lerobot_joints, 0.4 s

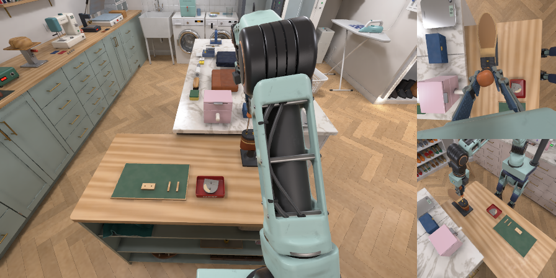R joints -14 38 -17 68 -4 71 80, 639 -28 339, 8 -25 -97, -98 -20 -3, 32. Torso joints 445. Base. Camera 1 136 765, 72 1 -69, 2 -100 0
{"j1.pos": -13.9, "j2.pos": 37.5, "j3.pos": -16.9, "j4.pos": 68.5, "j5.pos": -4.3, "j6.pos": 70.8, "j7.pos": 80.4, "grip.pos": 23, "t1.pos": 444.8, "forward.pos": 0.0, "left.pos": 0.0, "turn_left.pos": 0.0}

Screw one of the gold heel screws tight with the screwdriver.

{"j1.pos": -11.6, "j2.pos": 51.4, "j3.pos": -24.8, "j4.pos": 45.5, "j5.pos": 7.7, "j6.pos": 92.2, "j7.pos": 125.0, "grip.pos": 0, "t1.pos": 444.8, "forward.pos": 0.0, "left.pos": 0.2, "turn_left.pos": 0.0}
